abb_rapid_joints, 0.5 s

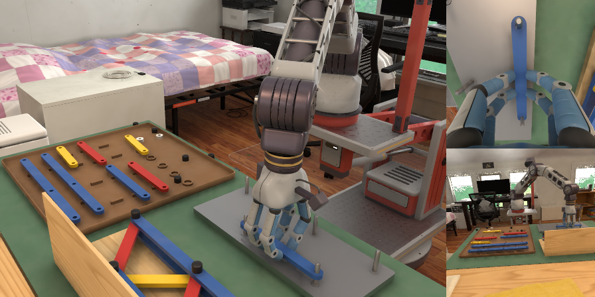R joints -32 53 68 0 60 32, 914 370 42, 0 -1 -100, 100 -1 0, 15, tips 18 -15 146, 18 16 146, -18 16 146, -18 -15 147. Torso joints 291. Base. Camera 1381 802 508, -57 -71 -42, -78 62 1
MoveAbsJ [-31.7,52.5,67.8,-0.2,60.0,32.3], vmax, fine, tool0;
g_MoveTo 14.6;
Set_thumb [18.4,-14.8,146.5];
Set_index [18.4,15.8,146.3];
Set_middle [-18.4,16.0,146.1];
Set_ring [-18.4,-14.6,146.6];
Set_torso [291.1];
Set_base [0.0,0.0,0.0];

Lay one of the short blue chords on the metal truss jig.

MoveAbsJ [-31.7,53.4,68.1,-0.2,58.7,32.3], vmax, fine, tool0;
g_MoveTo 0.5;
Set_thumb [18.4,-3.0,141.8];
Set_index [18.4,-1.4,139.7];
Set_middle [-18.4,-0.3,139.3];
Set_ring [-18.4,1.9,139.5];
